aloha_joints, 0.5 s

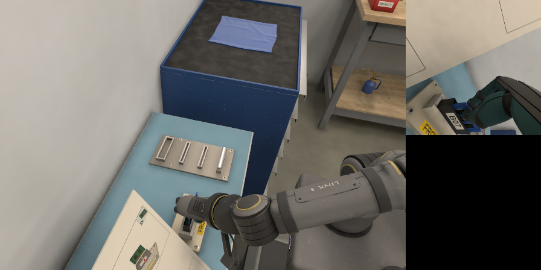R joints 64 -29 100 117 -27 38 55, 425 190 83, 13 -40 -91, 99 1 14, 0, tips 13 32 104, 18 41 105, 3 43 105. Torso joints 467. Camera 324 492 662, 18 -67 -72, -95 -31 4
[1.113, -0.512, 1.739, 2.039, -0.472, 0.669, 0.962, 0.00, 0.013, 0.032, 0.104, 0.018, 0.041, 0.105, 0.003, 0.043, 0.105, 0.467]

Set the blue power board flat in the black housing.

[1.132, -0.528, 1.758, 2.045, -0.464, 0.650, 0.970, 0.00, 0.019, 0.058, 0.092, 0.015, 0.024, 0.097, 0.004, 0.036, 0.101, 0.467]
